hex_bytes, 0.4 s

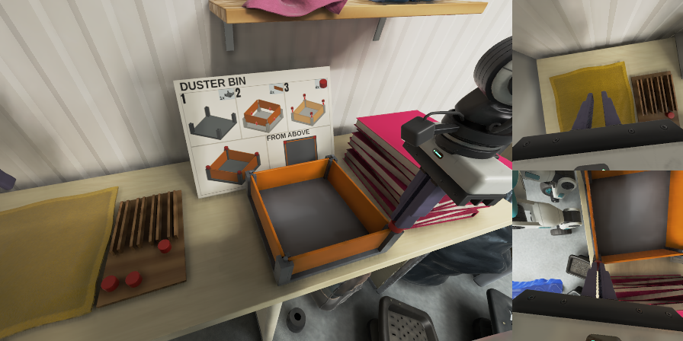R 271 324 226, 0 100 0, -1 0 100, 6. L -480 273 269, -7 97 24, 96 0 28, 20. Base. Head -15 42. Camera 438, 0 67 74, 100 0 0

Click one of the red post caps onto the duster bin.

80280183A800800800F3A800800800800800800D77800800800800800
